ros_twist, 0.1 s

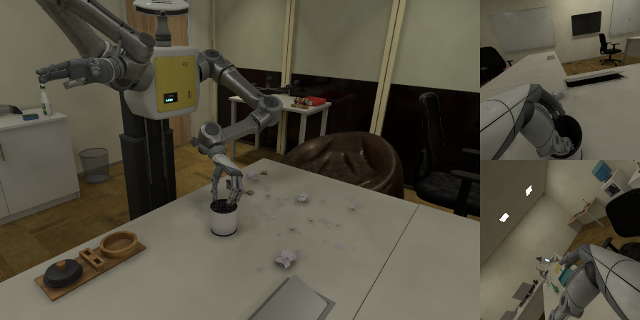R 364 -533 1267, 72 -69 -5, -69 -71 -9, 104, tips 9 -10 133, 26 112 135, 7 113 135, -11 44 72. L 561 -208 868, 14 -43 -89, -99 -15 -8, 44, tips 14 -20 134, 25 -78 136, 6 -82 136, -11 -44 72. Base. Camera 1160 -887 1365, -57 73 -37, 78 62 2

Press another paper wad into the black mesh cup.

right_twist: {linear: {x: -0.004, y: 0.001, z: 0.002}, angular: {x: 0.00, y: 0.00, z: 0.00}}
right_gripper: {position: 0.104}
right_thumb: {thumb_x: 0.000, thumb_y: 0.000, thumb_z: 0.000}
right_index: {index_x: 0.000, index_y: 0.000, index_z: 0.000}
right_middle: {middle_x: 0.000, middle_y: 0.000, middle_z: 0.000}
right_ring: {ring_x: 0.000, ring_y: 0.000, ring_z: 0.000}
left_twist: {linear: {x: -0.004, y: 0.001, z: 0.050}, angular: {x: 0.00, y: 0.00, z: 0.00}}
left_gripper: {position: 0.041}
left_thumb: {thumb_x: -0.002, thumb_y: -0.023, thumb_z: -0.002}
left_index: {index_x: 0.000, index_y: 0.000, index_z: 0.000}
left_middle: {middle_x: -0.002, middle_y: 0.013, middle_z: -0.003}
left_ring: {ring_x: 0.000, ring_y: 0.000, ring_z: 0.000}
cmd_vel: {linear: {x: 0.000, y: 0.000}, angular: {z: 0.00}}
